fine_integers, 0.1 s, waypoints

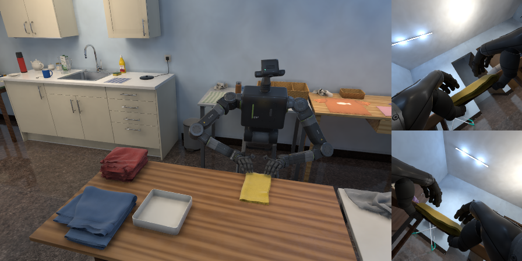R 508 -47 3, 84 34 -42, 39 16 91, 45, tips 15 18 124, 21 78 126, 4 79 125, -12 77 122, -28 79 109. L 508 47 4, 84 -34 -43, -40 15 -90, 45, tips 15 -18 125, 21 -77 125, 4 -80 125, -12 -77 122, -28 -78 109. Base. Camera 1762 -29 843, -88 -23 -42, -24 97 -2
50826,-4741,276,12536,18586,11877,4505,1523,1842,12420,2063,7769,12560,378,7926,12517,-1209,7672,12169,-2758,7870,10945,50832,4667,351,-12616,18544,-11829,4524,1517,-1815,12453,2104,-7726,12537,408,-7952,12512,-1232,-7679,12187,-2786,-7794,10887,0,0,0

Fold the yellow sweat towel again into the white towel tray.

50689,-4776,492,12549,18593,11856,3780,1522,2146,12420,2063,7196,12561,379,7405,12517,-1211,7280,12167,-2756,7569,10944,50792,4693,518,-12615,18541,-11827,3716,1512,-2116,12451,2104,-7277,12537,408,-7431,12512,-1234,-7286,12185,-2786,-7511,10887,-93,69,0
